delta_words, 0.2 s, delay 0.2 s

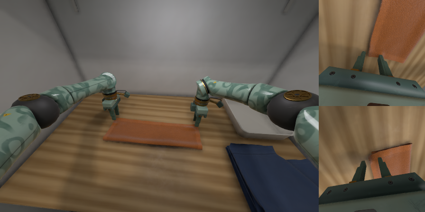R 201 482 418, -2 99 -13, -9 -14 -99, 35. L -255 484 467, -1 99 -13, -9 -13 -99, 37. Base. Head 5 41. Camera 1308, 0 66 75, 100 0 0

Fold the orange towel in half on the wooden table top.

R left 1 down 23 away 2 tipaway 0 L right 2 down 23 away 2 tipaway 0
